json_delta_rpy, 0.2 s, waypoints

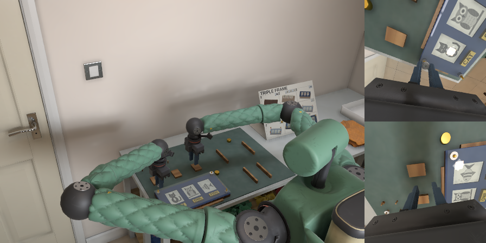R 735 67 88, -1 0 -100, -100 -10 1, 33. L 656 299 86, 1 0 -100, -99 -17 -1, 18. Base. Camera -443 774 1188, 75 -40 -53, -47 -88 1

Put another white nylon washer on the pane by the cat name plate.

{"right": {"position": {"x": 46.7, "y": 33.2, "z": -3.7}, "rotation": {"roll": 0.3, "pitch": -0.6, "yaw": -5.5}}, "left": {"position": {"x": -58.2, "y": -0.9, "z": -1.7}, "rotation": {"roll": -0.1, "pitch": 0.0, "yaw": -4.5}, "grip": 0.12}, "base": {"forward": -0.1, "left": 0.0, "turn_left": 0.0}}
